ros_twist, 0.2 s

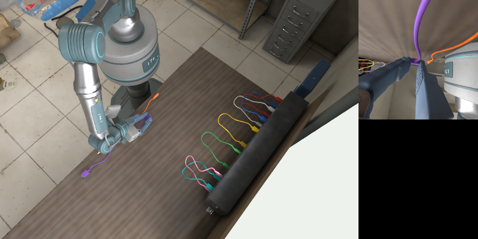R 317 -297 45, 17 84 -51, -95 27 13, 18. Base. Camera 658 -609 1067, -18 34 -92, 87 50 1

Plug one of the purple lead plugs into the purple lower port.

twist: {linear: {x: 0.155, y: 0.134, z: 0.044}, angular: {x: 0.00, y: -0.02, z: -0.39}}
gripper: {position: 0.000}
cmd_vel: {linear: {x: 0.000, y: 0.000}, angular: {z: 0.00}}
